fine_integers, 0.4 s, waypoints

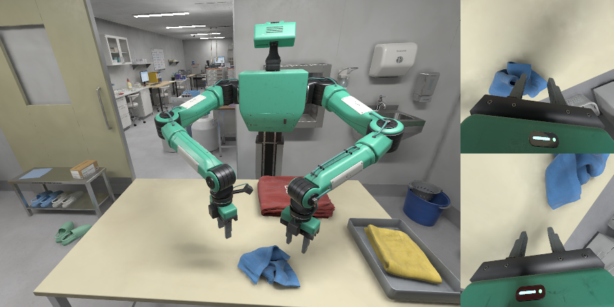R 673 -138 139, 0 0 -100, 77 63 0, 44. L 666 106 103, 1 0 -100, 56 83 0, 45. Base. Camera 1204 3 679, -89 -18 -42, -19 98 -4
67278,-13787,13877,-13438,-28349,-42,4376,66592,10592,10257,9175,29961,32,4507,0,0,0

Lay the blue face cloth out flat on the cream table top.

67346,-13761,13836,-13428,-28352,-33,4376,66680,10594,10239,9170,29955,11,4507,1624,-10350,1526
